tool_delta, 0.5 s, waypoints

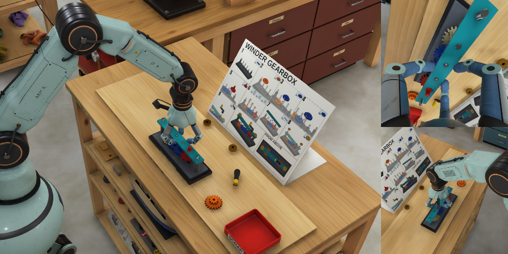R -8 1142 1131, -1 100 0, 83 1 56, 38, tips 0 -28 135, 23 14 134, -23 14 134. Base. Camera 1222, 1 69 72, 100 -2 0

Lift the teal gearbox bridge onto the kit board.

R500500500500500500480t500503497i488492493m512492494 B500500500
